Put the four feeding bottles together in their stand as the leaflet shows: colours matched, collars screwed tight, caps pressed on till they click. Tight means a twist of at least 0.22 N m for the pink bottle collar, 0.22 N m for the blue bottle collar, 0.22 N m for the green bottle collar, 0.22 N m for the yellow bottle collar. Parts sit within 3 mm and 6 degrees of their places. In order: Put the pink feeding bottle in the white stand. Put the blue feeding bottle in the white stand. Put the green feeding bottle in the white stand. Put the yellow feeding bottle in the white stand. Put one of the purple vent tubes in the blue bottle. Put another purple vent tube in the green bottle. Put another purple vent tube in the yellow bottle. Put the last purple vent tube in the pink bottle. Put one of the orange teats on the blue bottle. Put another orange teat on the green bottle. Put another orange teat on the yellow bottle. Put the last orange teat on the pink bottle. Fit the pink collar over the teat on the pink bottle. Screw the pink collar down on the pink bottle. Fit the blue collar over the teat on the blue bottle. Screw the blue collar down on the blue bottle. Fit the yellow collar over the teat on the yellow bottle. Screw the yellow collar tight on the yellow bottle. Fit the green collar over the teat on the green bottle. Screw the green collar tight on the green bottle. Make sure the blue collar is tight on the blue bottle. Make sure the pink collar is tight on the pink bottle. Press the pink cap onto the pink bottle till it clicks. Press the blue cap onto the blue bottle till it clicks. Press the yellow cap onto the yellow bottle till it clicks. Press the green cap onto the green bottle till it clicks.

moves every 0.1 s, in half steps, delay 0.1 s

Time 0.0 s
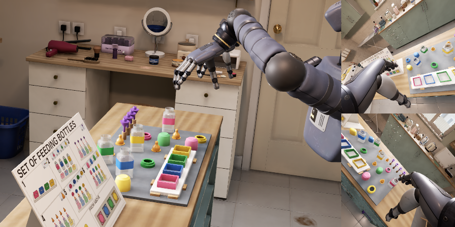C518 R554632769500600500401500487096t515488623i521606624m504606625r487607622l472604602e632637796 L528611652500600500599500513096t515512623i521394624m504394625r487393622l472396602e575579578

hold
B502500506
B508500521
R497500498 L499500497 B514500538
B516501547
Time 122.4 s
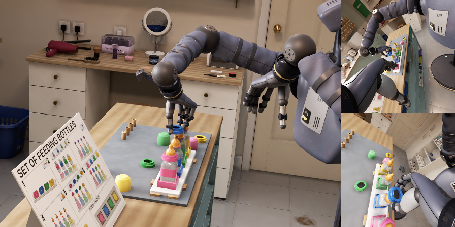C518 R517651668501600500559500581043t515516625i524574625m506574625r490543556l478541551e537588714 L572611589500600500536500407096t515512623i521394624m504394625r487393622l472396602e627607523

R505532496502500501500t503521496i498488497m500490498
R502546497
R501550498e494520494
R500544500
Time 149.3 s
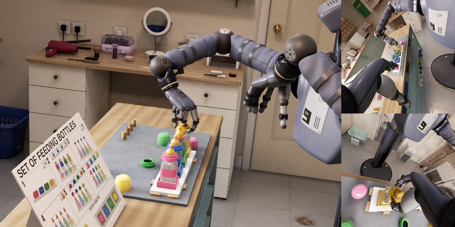C518 R524665708500600501569501428043t515518624i524575625m507575625r490543556l478542551e564602775 L572611589499600500536500407096t515512623i521394624m504394625r487393622l472396602e627607523

R497504505499608502500
R498504503499606502500
R499502504499602502500
R499502504499596502500
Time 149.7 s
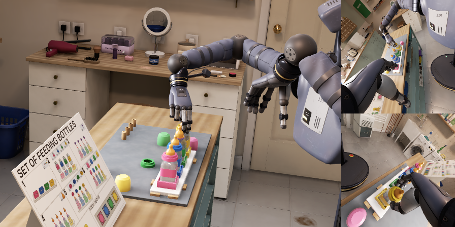C518 R524665709500600501497501400043t516518624i524575625m507575625r490543556l478542551e581610787 L572611589500600500536500407096t515512623i521394624m504394625r487393622l472396602e627607523

R499502504499590502500
R501502503500586500500
R502502501500584500500
R502502501500582500500
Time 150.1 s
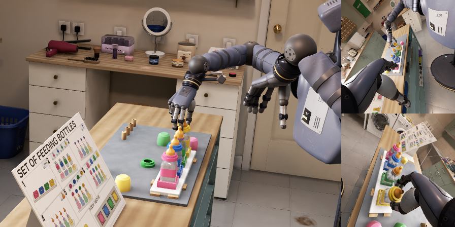C518 R524665709500600500436500424043t516518624i524575625m507575625r490543556l478542551e589614790 L572611589500600500536500407096t515512623i521394624m504394625r487393622l472396602e627607523

R501502503500568500500
R499500502502552501500
R499500502502530501500
R500500500500510500500
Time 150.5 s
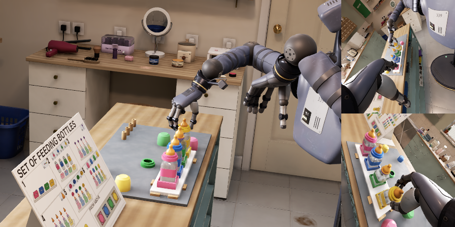C518 R524665709499600500408499460043t516518624i524575625m507575625r490543556l478542551e587614789 L572611589500600500536500407096t515512623i521394624m504394625r487393622l472396602e627607523

hold
hold
Rt501518497i499491499m499492499
R500502500500496500500t500507499i499496499m500497499
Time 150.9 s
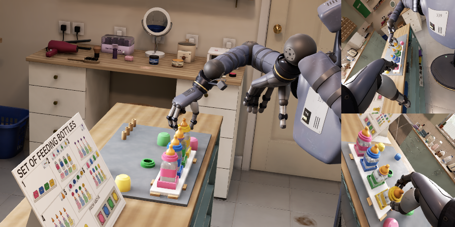C518 R524665709500600500408500462043t516518624i524576625m507575625r490543556l478542551e587613789 L572611589500600500536500407096t515512623i521394624m504394625r487393622l472396602e627607523

R501502498500484500500t500499500i500501500m500501500
R501504498501468498500t500498500i500502500m501502500
R499504497501446498500t500497500i500503500m500503500
R499502497500428500500t500497500i500504500m500504500
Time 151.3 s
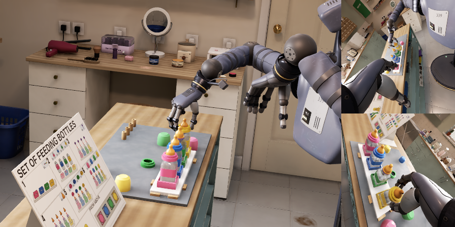C518 R524665709500600501420501440048t516515624i524578625m507578625r490543556l478542551e589614790 L572611589500600500536500407096t515512623i521394624m504394625r487393622l472396602e627607523

R500500500500420500500t500496500i500504500m500504500r500499504l500498502
R500500500500418500500t499498500l500499503
R500500500498416499500r500498507l501498506
R500498500498410499500e452474478
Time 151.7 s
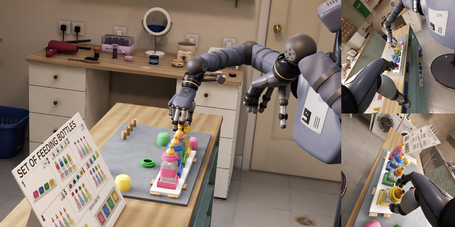C518 R524665709500600501469501405055t515512624i524582625m507581625r490541561l478540555e585613788 L572611589499600500536500407096t515512623i521394624m504394625r487393622l472396602e627607523

R501498498500406500500r500501503l500500503
R499500497500404500500r500500502l500500502e430466461
R501502498500402500500
R500498500500402500500e427474447
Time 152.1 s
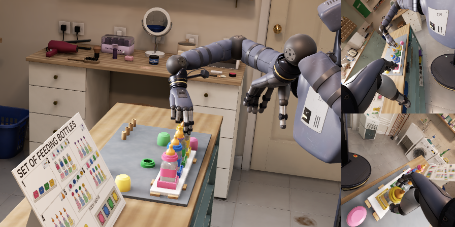C518 R524665709499600500540500408055t515512624i524582625m507582625r490541565l478539559e570606780 L572611589500600500536500407096t515512623i521394624m504394625r487393622l472396602e627607523

R500500500501402498500r500499501l500500501
R500500500500402500500e434480440
R500500500500402500500r500500501
R500500500502404501500e447484439
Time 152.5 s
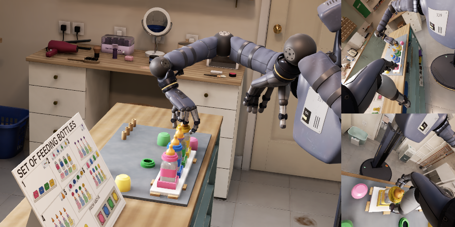C518 R524665708500600499592500460055t515512624i524582625m507582625r490540566l478539560e556602768 L572611589500600500536500407096t515512623i521394624m504394625r487393622l472396602e627607523

R502500501503404499500
R502498501503402499500
R500500500502402501500e472488458
R499502502502404501500
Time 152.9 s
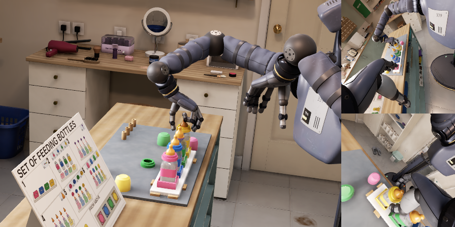C518 R525665708500600499595500533055t515512624i524582625m507582625r490540566l478539560e548600757 L572611589500600500536500407096t515512623i521394624m504394625r487393622l472396602e627607523

R499500502502412501500t500505500i500495500m499495500e488484475
R500500500502438501500
R500498500500468500500t500505500i500495500m500495500
R500500500500488500500t500504500i500495500m500495500
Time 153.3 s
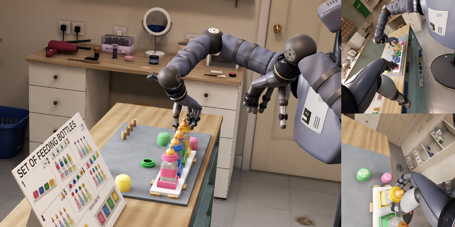C518 R525665709500600500569500573047t515516624i524577625m506577625r490540566l478539560e546597753 L572611589500600500536500407096t515512623i521394624m504394625r487393622l472396602e627607523

R500500500500500500500t500499500i500495500m500495500
R500502500500516500500t500505499i500498499m500498499
R500502500500536500500t501514498i499496499m500496498r500500497l501500498
R500502500500564500500t502522496i499493499m500493498
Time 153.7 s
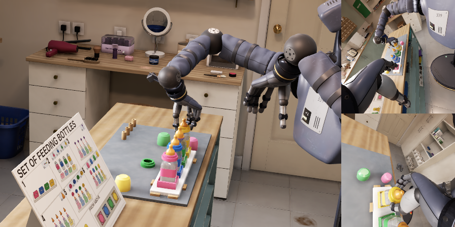C518 R525665709500600500577500564044t515516624i524575625m506575625r490540565l479539559e546598754 L572611589500600500536500407096t515512623i521394624m504394625r487393622l472396602e627607523

R500502500500586500500i499491499m500491498r500500497l501500497e514506523
R502502501500594500500t502520496i499489498m500489497r500500497
R502502501499596502500r500500497l501500498
R500502500499596502500r500500497l500500498e536512550
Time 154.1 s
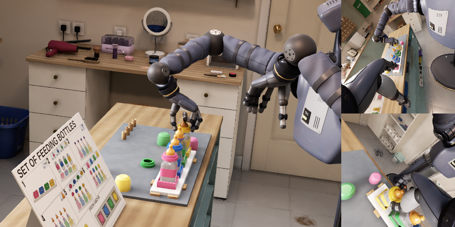C518 R525665708500600500600500500043t515518624i524575625m507575625r490540561l479539556e550601761 L572611589500600500536500407096t515512623i521394624m504394625r487393622l472396602e627607523

R499502502499596502500r500500497l500500498
R499502502497596501500e551510557
R500502500497596501500t503520496r500501497l500501498
R500502500500596500500
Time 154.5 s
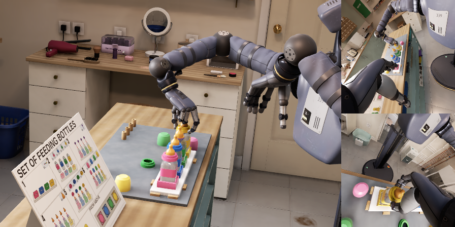C518 R524665708500600500574500433043t515517624i524575625m507575625r490540558l479540553e561603773 L572611589500600500536500407096t515512623i521394624m504394625r487393622l472396602e627607523

R500502500500596500500
R500502500499596502500r499501499l500501498
R499502502499596502500
R501502503499596502500
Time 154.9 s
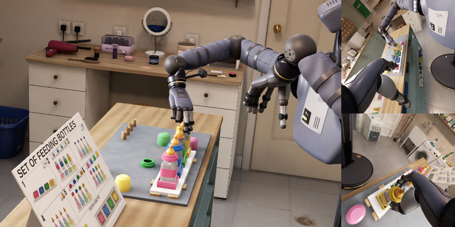C518 R524665709500600500510500400043t515517624i524575625m507575625r490542556l478541551e576609784 L572611589500600500536500407096t515512623i521394624m504394625r487393622l472396602e627607523

R500502500499594502500m499490498r500502499
R500502500500588500500
R500502500500582500500
R500502500500580500500
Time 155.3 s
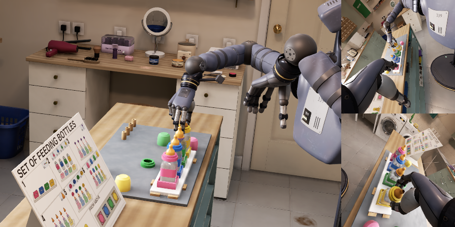C518 R524665709500600500446500416043t515517624i524575625m506575625r490543556l478541551e588614789 L572611589500600500536500407096t515512623i521394624m504394625r487393622l472396602e627607523

R500502500500580500500
R500502500500574500500
R499502502500558500500
R499502502502538501500
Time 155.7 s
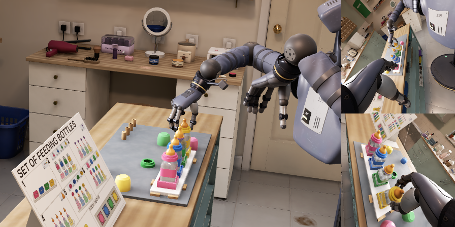C518 R524666709500600500411500455043t515517624i524575625m506575625r490543556l478541551e588614789 L572611589500600500536500407096t515512623i521394624m504394625r487393622l472396602e627607523

R498502499502518501500
hold
hold
hold
R499502502500498500500t501512499i499495500m500495499
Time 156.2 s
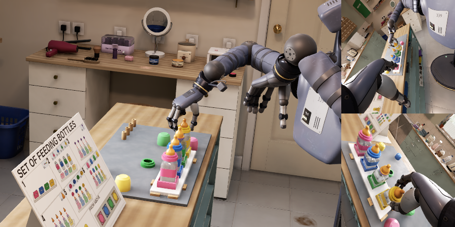C518 R524666709500600500407500462043t515517624i524575625m506575625r490543556l478541551e586613789 L572611589499600500535500407096t515512623i521394624m504394625r487393622l472396602e627607523

R500502500500494500500t500501500i500499500m500499500
R500500500500484500500t500499500i500501500m500501500
R499500502498468499500t500498500i500503500m500503500
R499502502498446499500t500497500i500504500m500504500
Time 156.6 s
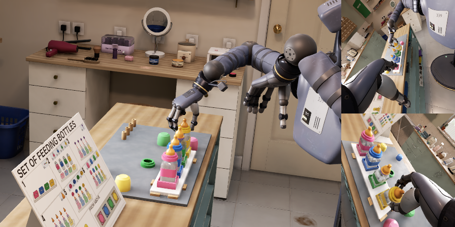C518 R524665709500600500411500454046t516515624i524576625m506576625r490543556l478541551e588614790 L572611589500600500536500407096t515512623i521394624m504394625r487393622l472396602e627607523

R500500500500428500500t500496500i500504500m500505500r500499502l500499501
R500498500500420500500t500497500i500503500r500498504l500499503
R498500499500418500500i500502500r500497505l501498506
R498500499500416500500t499500500r500499506
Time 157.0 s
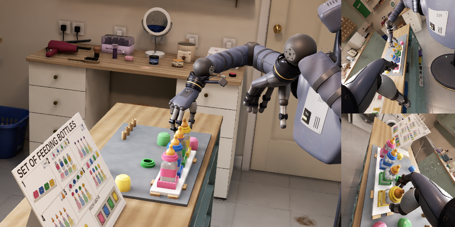C518 R524666709500600500447500415055t516511624i524581625m506581625r490541559l478540553e587614789 L572611589500600500536500407096t515512623i521394624m504394625r487393622l472396602e627607523

R501500498500410500500
R501500498500406500500r500501503l500500503
R500500500500404500500r500500502l500500502e430476461
R500500500500402500500r500500502l500500502
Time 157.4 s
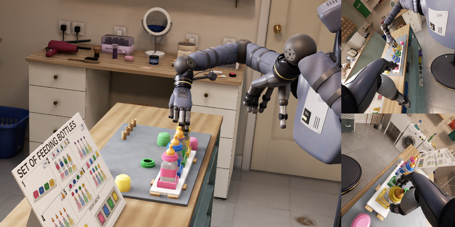C518 R524666709500600500513500401055t515512624i524581625m506581625r490541564l479539558e574610783 L572611589499600500536500407096t515512623i521394624m504394625r487393622l472396602e627607523

R500498500500402500500
R501500498501402498500r500499501e427482443
R501500498501402498500
R500500500502402501500
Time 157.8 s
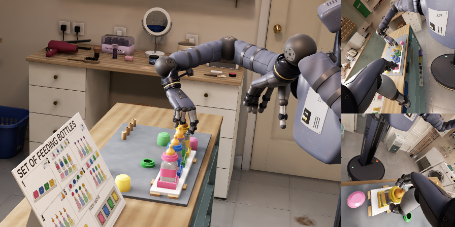C518 R524665708500600499577500436055t515512624i524581625m506581625r490540566l478539559e559606771 L572611589500600500536500407096t515512623i521394624m504394625r487393622l472396602e627607523

R502500501502402501500e447486442
R501500503503404499500
R499500502503404499500
R500500500502402501500e469490456
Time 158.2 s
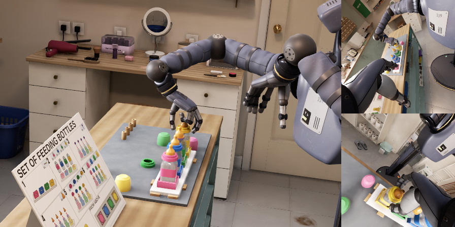C518 R525665709500600499600500505055t515512624i524581625m506581625r490540566l478539559e549604760 L572611589500600500536500407096t515512623i521394624m504394625r487393622l472396602e627607523

R500500500502402501500e480476465
R501500503502412501500t500505500i500495500m501495500e489466473
R502500501502440501500
R500498500502466501500t500505500i500495500m500495500
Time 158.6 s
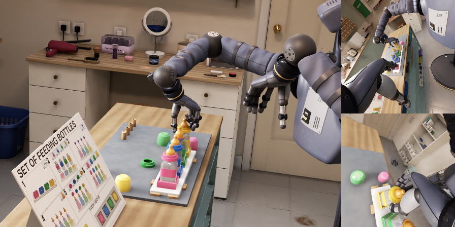C518 R525666709500600500575500567050t515514624i524579625m506579625r490540566l478539559e546599754 L572611589500600500536500407096t515512623i521394624m504394625r487393622l472396602e627607523

Rt500504500i500495500m500495500
R499502502500500500500t500499500i500495500m500499500
R500502500500516500500t501505499i499498499m500498499
R500502500500536500500t501514498i499496499m500495498r500500498l501501498
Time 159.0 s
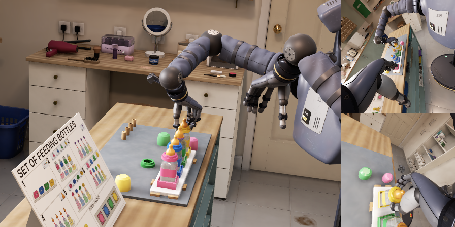C518 R525666709500600500569500572046t515514624i524574625m506576626r490540566l478539559e546600754 L572611589500600500536500407096t515512623i521394624m504394625r487393622l472396602e627607523

R500502500500564500500t502522496i499493498m500491497r500500497
R500502500499586502500i499491499r500500497l501500497e514506523
R500502500499594502500t502520496i499490498m499489497r500500497l500500498
R500502500500596500500i499490499r500500497l500500498
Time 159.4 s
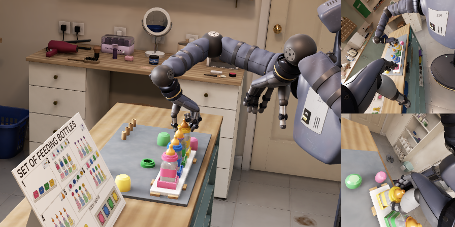C518 R525666709499600500596500527043t515517624i524575625m507575625r490540563l479540557e548601759 L572611589500600500536500407096t515512623i521394624m504394625r487393622l472396602e627607523

R500502500498596499500r500500497l500500498e534510546
R500502500499596502500m500490498r500500497l500501498
R500502500499596502500
R500502500499596502500r500501498l500501498e560514561
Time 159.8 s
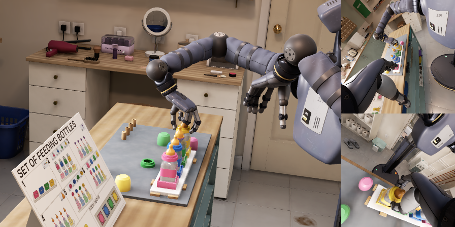C518 R525666708500600501590500456043t515517624i524575625m506575625r490540559l479540554e557604770 L572611589500600500536500407096t515512623i521394624m504394625r487393622l472396602e627607523

R499502502499596502500
R499502502499594502500
R499502502499594502500r500501498l500501498
R499504502499596502500
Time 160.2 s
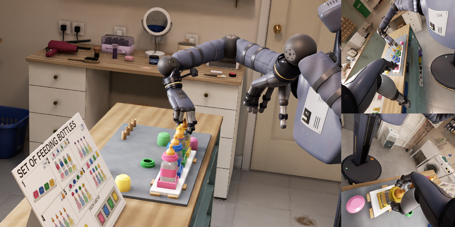C518 R524666708500600500537500407043t515517624i524575625m506575625r490541558l478541552e572608782 L572611589500600500536500407096t515512623i521394624m504394625r487393622l472396602e627607523

R499504502500596500500
R499502502500594500500r499502499
R500502500500588500500
R500504500502582501500
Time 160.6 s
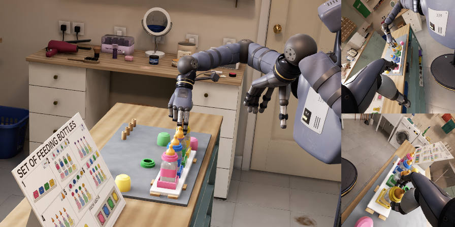C518 R524666709500600500467500406043t515517624i524575625m506575625r490542556l478542551e586613789 L572611589500600500536500407096t515512623i521394624m504394625r487393622l472396602e627607523

R500504500502580501500
R499502502500580500500
R499502502500574500500
R499502502500560500500
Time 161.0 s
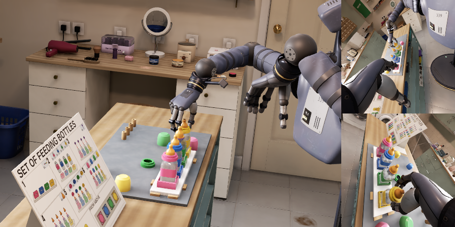C518 R524666709500600500419500441043t513518624i524574625m507576625r490543556l478542551e589614790 L572611589500600500536500407096t515512623i521394624m504394625r487393622l472396602e627607523

R499502502500540500500t506520496m499489497
R499502502502520501500
Rt509520497i498491498
hold
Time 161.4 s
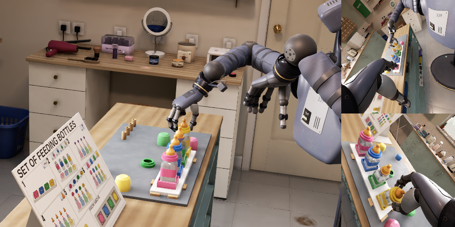C518 R524666708499600500408499462042t510518624i525574625m507576626r490543556l478542551e587614789 L572611589500600500536500407096t515512623i521394624m504394625r487393622l472396602e627607523

Rt510520496
R499502502501516498500
R499502502501548498500t510521496
R499502502500556500500
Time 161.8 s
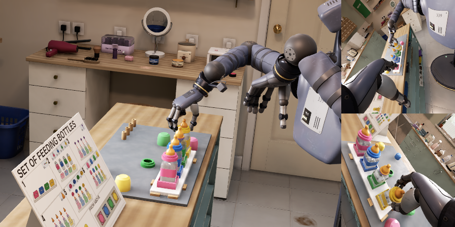C518 R524666709500600500404500471042t512517624i525574625m507576625r490543556l478542551e583613788 L572611589499600500536500407096t515512623i521394624m504394625r487393622l472396602e627607523

R499502502499534502500
Rt512521496i497490498
hold
hold
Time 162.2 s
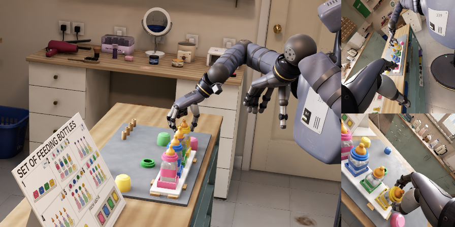C518 R524666709499600500400499490042t511518624i525574625m506575625r490543556l478542551e581612786 L572611589500600500536500407096t515512623i521394624m504394625r487393622l472396602e627607523

R501500498500524500500t513521496
R501500498500542500500
R499502497500532500500
R498500499
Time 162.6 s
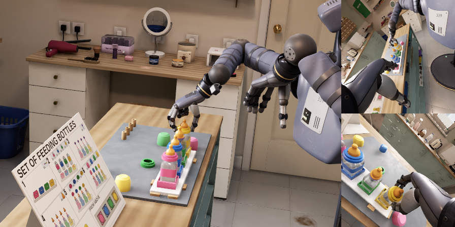C518 R524666709499600500400499508042t512517624i524575625m506574625r490543556l478542551e575611784 L572611589500600500536500407096t515512623i521394624m504394625r487393622l472396602e627607523

hold
Rt513521496
Rt510516497i498491498m500494498
R499500497500500500500t503505500i499497500m500498500
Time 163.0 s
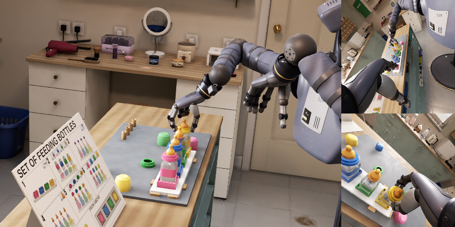C518 R524666709500600500400500510042t513517624i524575625m506574625r490543556l478542551e575611784 L572611589500600500536500407096t515512623i521394624m504394625r487393622l472396602e627607523

R499500497500496500500t500499500i500501500m500501500
R500500500500486500500t500498500i500502500m500502500
R500500500500470500500t500497500i500503500m500503500
R500500500501444498500t500497500i500504500m500504500
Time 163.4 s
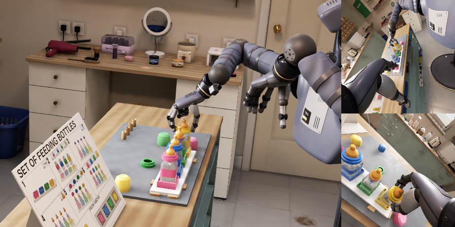C518 R524666709500600500400500497048t512514624i524577625m506576625r490543556l478542551e578612785 L572611589500600500536500407096t515512623i521394624m504394625r487393622l472396602e627607523

R502500501501422498500t501496500i500504500m500506500r500498504l500498504
R502500501498416499500t502498500l500499503
R500500500497418501500r500498507l501498505
R498498499499420502500l501500503
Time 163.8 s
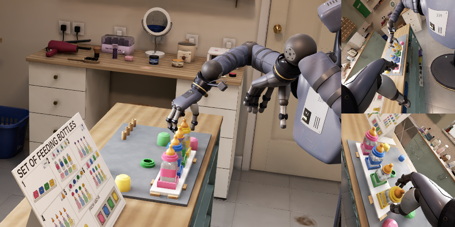C518 R524666709501600501419501441055t514511624i524581625m506582625r490541560l478540554e588614790 L572611589500600500536500407096t515512623i521394624m504394625r487393622l472396602e627607523

R498498499499420502500t501500500r500500504l500500503
R500500500498420499500r500500502l500500502
R500500500500416500500r500500502
R500500500500414500500t500505500i499496500m500496500r500500502l501499502
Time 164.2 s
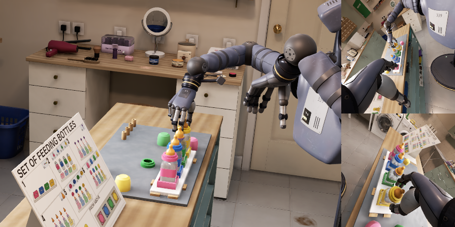C518 R524666709500600501468500405056t515511624i524581625m506582625r490540565l478540558e585613788 L572611589500600500536500407096t515512623i521394624m504394625r487393622l472396602e627607523

R501500498498436499500i499495500m500495500e459486483 Le502500501
R501500498498462499500t500505500i500495500m500495500
R500498500500482500500t500504500i500495500m500495500
Rt500499500i500501500m500495500
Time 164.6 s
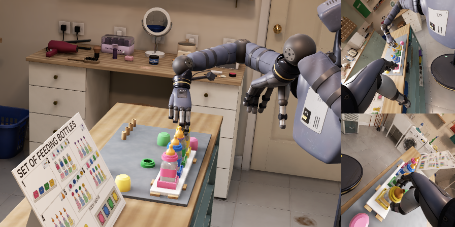C518 R524666709500600500502500400046t515515624i524576625m506576625r490540566l479539559e579611786 L572611589500600500536500407096t515512623i521394624m504394625r487393622l472396602e627607523

Rt501500500i500499500m501500500
Rt501509499i500496499m500498499r500500499
Rt501517498i499492499m500494498r500500497l500500497
Rt501521496i499490498m499491497l501500497
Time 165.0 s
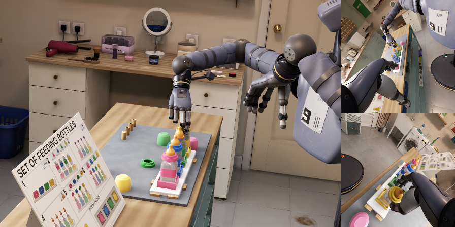C518 R524666709500600500502500400044t515516624i524576625m506575625r490540565l479539559e578611785 L572611589500600500536500407096t515512623i521394624m504394625r487393622l472396602e627607523

Rr500500497
Rt501520496i499488498m500490497r500500497l501501498
Rm500490498l500500498
Rr500500497l500500498
Rl500500498
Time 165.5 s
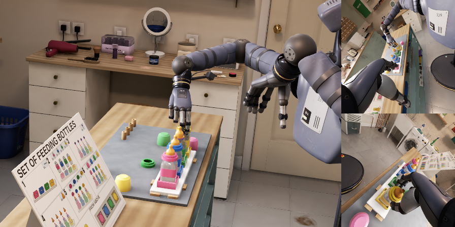C518 R524666709500600500502500400043t515517624i524575625m506575625r490540561l479539555e578611785 L572611589500600500536500407096t515512623i521394624m504394625r487393622l472396602e627607523

R500500500500504500500r500501497l500501498
R500500500500526500500
R502502501500548500500
R502502501501558503500t502520496r500501498l500501498
